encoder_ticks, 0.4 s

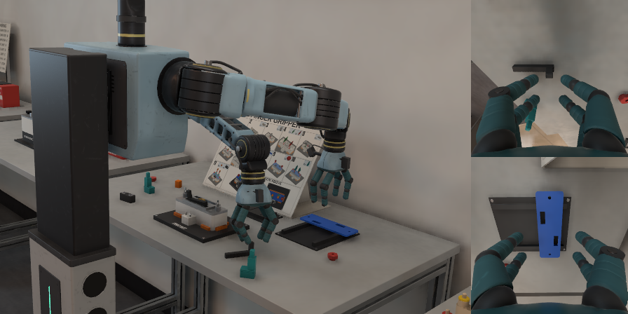R joints 81 24 -97 59 -92 76 -145, 589 -176 923, 0 0 -100, 100 1 0, 77, tips 18 -47 131, 19 47 131, -19 47 131, -19 -47 131. L joints 72 -12 -106 81 -103 66 75, 293 -178 876, -7 -16 -98, 93 -38 0, 32, tips 19 24 131, 19 -24 131, -19 -24 131, -19 24 131. Torso joints 770. Base. Camera -663 -1141 1422, 66 71 -25, 74 -67 4
2969,2325,943,2719,1005,2914,396,77,18,-47,131,19,47,131,-19,47,131,-19,-47,131,2871,1912,845,2975,874,2803,2899,32,19,24,131,19,-24,131,-19,-24,131,-19,24,131,770,0,0,2048

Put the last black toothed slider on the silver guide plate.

2969,2324,943,2719,1005,2914,396,78,18,-47,131,19,47,131,-19,47,131,-19,-46,131,2843,1904,822,2944,858,2779,2893,32,19,25,131,19,-24,131,-19,-23,131,-19,23,131,770,0,0,2048
